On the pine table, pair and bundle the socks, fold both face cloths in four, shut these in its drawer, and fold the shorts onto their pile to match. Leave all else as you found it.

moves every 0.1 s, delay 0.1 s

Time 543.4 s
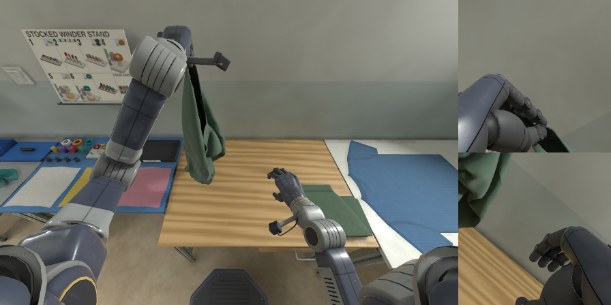C549 R541633326488585552481447582050t515514624i521579625m504580625r488580621l472582610e565622204 L472542374495571570505570429000t515461625i521450626m503453626r487453621l472451610e427586309 E500549

hold
hold
hold
hold
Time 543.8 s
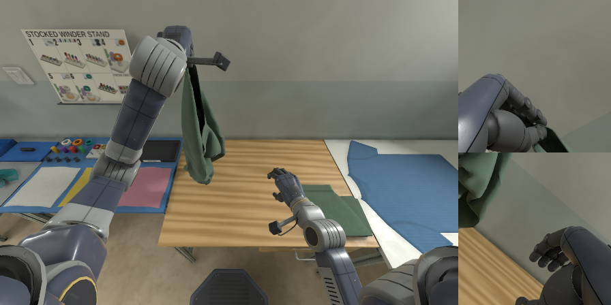C549 R541633326488585552481447582050t515514624i521579625m504580625r488580621l472582610e565622204 L472542374495571570505570429000t515461625i521450626m503453626r487453621l472451610e427586309 E500549

hold
hold
R496500498501500502500
R492500498502500505500
R488500499504500508500
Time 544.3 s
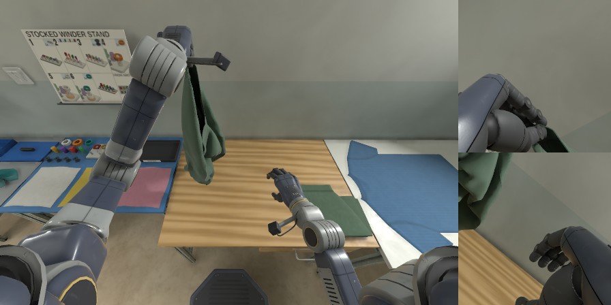C549 R539633326486584553482445582050t515514624i521579625m504580625r488580621l472582610e565621204 L472542374495571570505570429000t515461625i521450626m503453626r487453621l472451610e427586309 E500549

R483500500506501511500
R481500500507501512500
R480500499507501513500
R479500500508501513500
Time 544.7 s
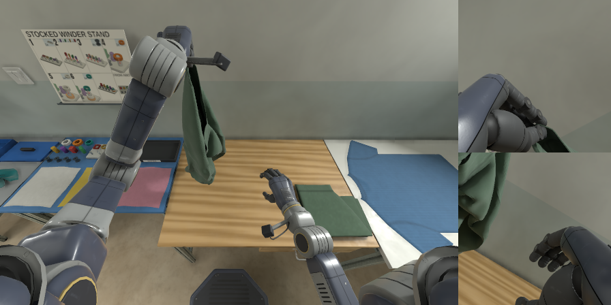C549 R530632327471574561495435576050t515514624i521579625m504580625r488580621l472582610e565620201 L472542374495571570505570429000t515461625i521450626m503453626r487453621l472451610e427586309 E500549

R479500500508501513500
R479501500507501513500
R479501500507501513500
R479500500507501513500
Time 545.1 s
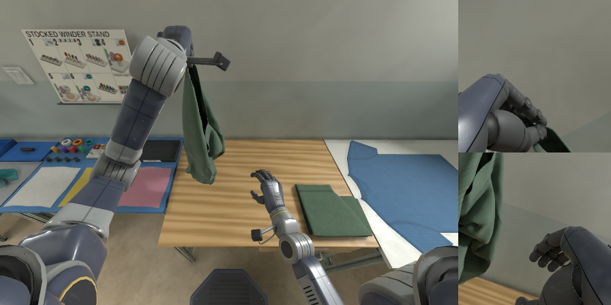C549 R522632328460561568508428569050t515514624i521579625m504580625r488580621l472582610e565620201 L472542374495571570505570429000t515461625i521450626m503453626r487453621l472451610e427586309 E500549

R479501500507500513500
R480501500507500513500
R482501499507501512500 L500498499
R486501499505501509500
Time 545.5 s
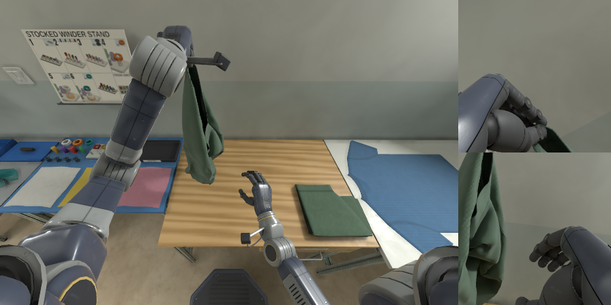C549 R512632328450544575524424561050t515514624i521579625m504580625r488580621l472582610e565622205 L472542374495571570505570429000t515461625i521450626m503453626r487453621l472451610e427586309 E500549

R490500500503500506500
R495499499
hold
R500500498500500500500
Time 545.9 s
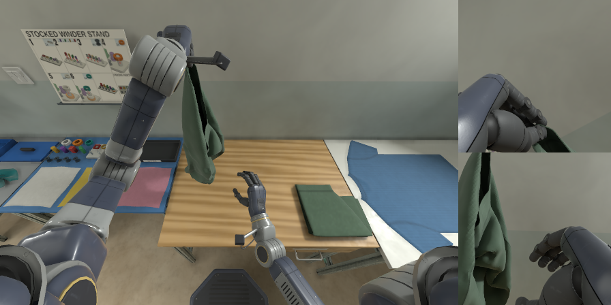C549 R509632329448538576530424558050t515514624i521579625m504580625r488580621l472582610e565624208 L472542375495571570505570429000t515461625i521450626m503453626r487453621l472451610e428585309 E500549

R500500499
hold
L500499498
hold
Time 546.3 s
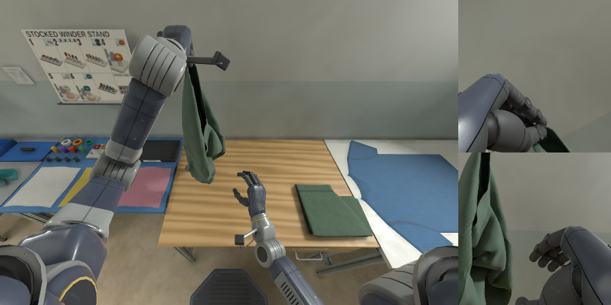C549 R508632329448538576530424558050t515514624i521579625m504580625r488580621l472582610e565624208 L472542375495571570505570429000t515461625i521450626m503453626r487453621l472451610e427586309 E500549

hold
hold
hold
hold
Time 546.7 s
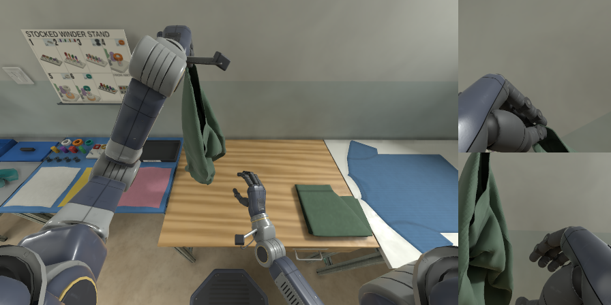C549 R508632329448538576530424558050t515514624i521579625m504580625r488580621l472582610e565624208 L472542375495571570505570429000t515461625i521450626m503453626r487453621l472451610e427586309 E500549

hold
hold
hold
hold
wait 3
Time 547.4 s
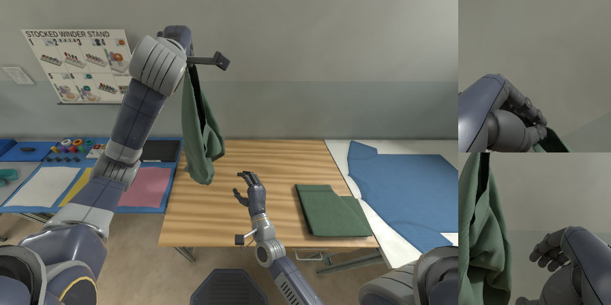C549 R508632329448538576530424558050t515514624i521579625m504580625r488580621l472582610e565624208 L472542375495571570505570429000t515461625i521450626m503453626r487453621l472451610e427586309 E500549

hold
hold
hold
hold
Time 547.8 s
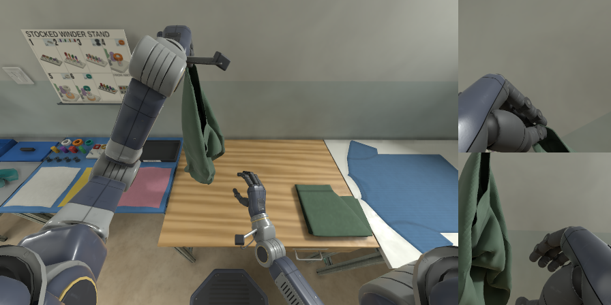C549 R508632329448538576530424558050t515514624i521579625m504580625r488580621l472582610e565624208 L472542375495571570505570429000t515461625i521450626m503453626r487453621l472451610e427586309 E500549

hold
hold
hold
hold
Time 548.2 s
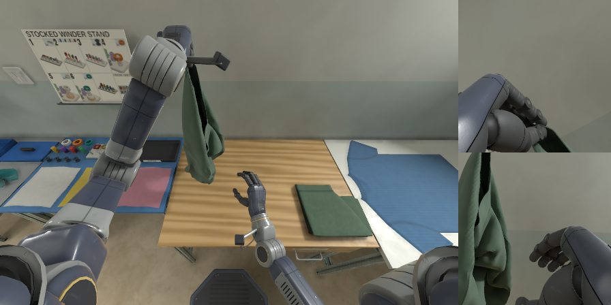C549 R508632329448538576530424558050t515514624i521579625m504580625r488580621l472582610e565624208 L472542375495571570505570429000t515461625i521450626m503453626r487453621l472451610e427586309 E500549

hold
hold
hold
hold
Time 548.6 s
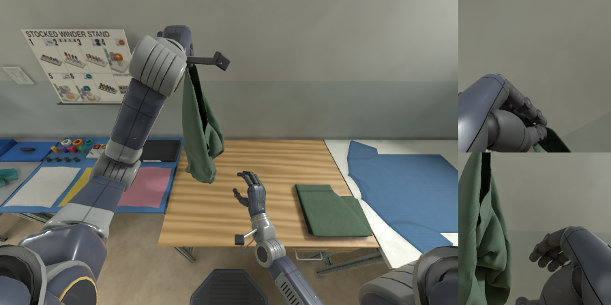C549 R508632329448538576530424558050t515514624i521579625m504580625r488580621l472582610e565624208 L472542375495571570505570429000t515461625i521450626m503453626r487453621l472451610e427586309 E500549

hold
hold
hold
hold
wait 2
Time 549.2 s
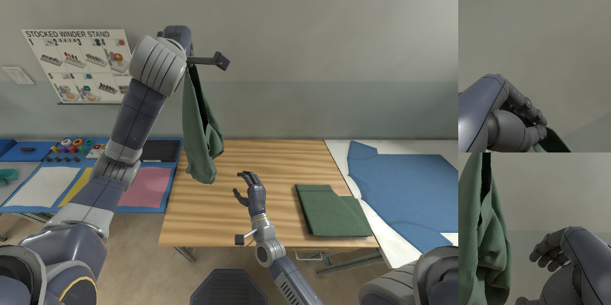C549 R508632329448538576530424558050t515514624i521579625m504580625r488580621l472582610e565624208 L472542375495571570505570429000t515461625i521450626m503453626r487453621l472451610e427586309 E500549

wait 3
Re493500498
Re486499495
Re484499494
Re485499495
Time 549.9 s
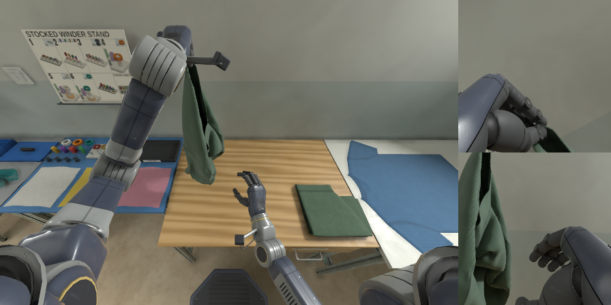C549 R508632329448538576530424558050t515514624i521579625m504580625r488580621l472582610e560623205 L472542375495571570505570429000t515461625i521450626m503453626r487453621l472451610e427586309 E500549

Re485499495
Re484498496
R500497500500500501500t500502500m500499500r500498500l500497500e486498497
R499491501499500503500t500508500i500496500m500498500e492500501
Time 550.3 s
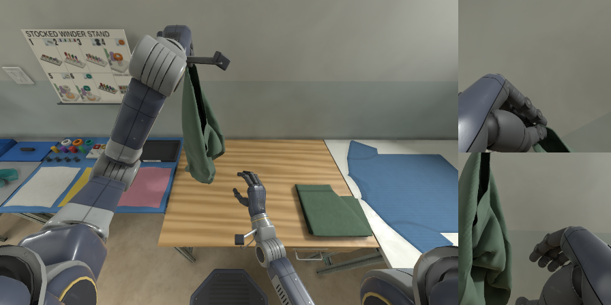C549 R508632329448538577530424558050t515514624i521579625m504580625r488580621l472582610e555623204 L472542375495571570505570429000t515461625i521450626m503453626r487453621l472451610e428585309 E500549

R497483504499499507500t500502500i500499500m500499500r500498500e497503504
R494471508499498511500t500509499i500495499m500497499
R492462511498498514500t500498500i500500501m500499500
R491459512497497515500i500500501m500499500
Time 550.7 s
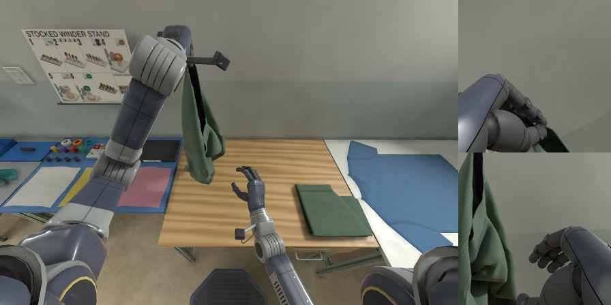C549 R506622332442532575538430560040t515521624i521575625m504577625r488578621l472579610e551624206 L472542375495571570505570429000t515461625i521450626m503453626r487453621l472451610e427585309 E500549

R491458512497497516500
R491457512497497516500
R491457512497497516500
R491459511497498515500
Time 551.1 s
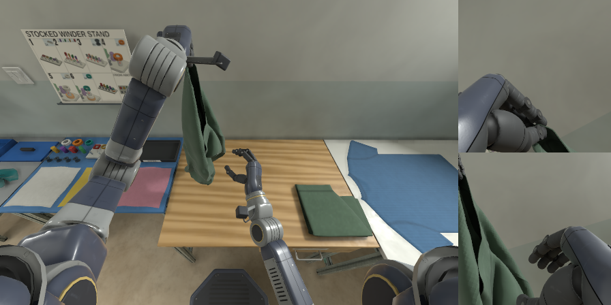C549 R502606337433522571550442565044t515518624i521577626m504577625r488578621l472579610e544626211 L472542375495571570505570429000t515461625i521450626m503453626r487453621l472451610e428585309 E500549

R492463510498498514500
R494472507499498511500
R497482504499499507500
R499491501
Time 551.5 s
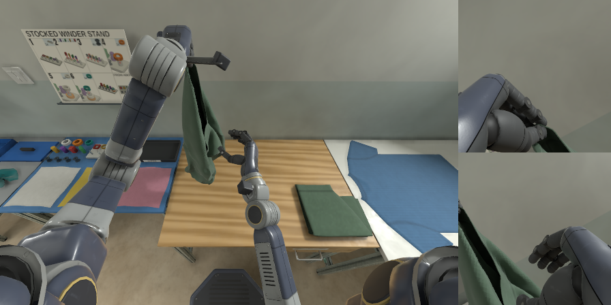C549 R498590342427511568557456569044t515517624i521577626m504577625r488578621l472579610e530625218 L472542374495571570505570429000t515461625i521450626m503453626r487453621l472451610e428585309 E500549

hold
hold
hold
hold
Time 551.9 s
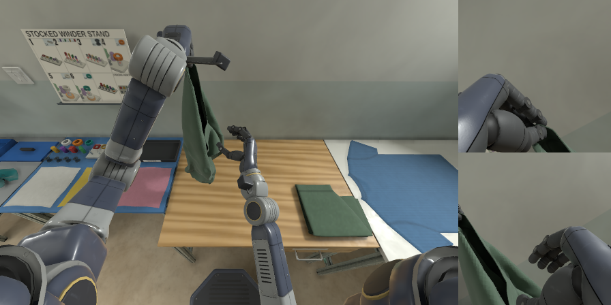C549 R497587343427509567559458569044t515517624i521577626m504577625r488578621l472579610e526624218 L472542374495571570505570429000t515461625i521450626m503453626r487453621l472451610e428585309 E500549

R501500498
hold
hold
hold
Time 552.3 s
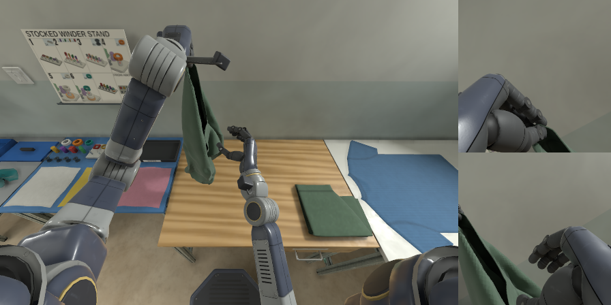C549 R498587343427509568559458569044t515517624i521577626m504577625r488578621l472579610e527625218 L472542374495571570505570429000t515461625i521450626m503453626r487453621l472451610e428585309 E500549

hold
hold
hold
hold
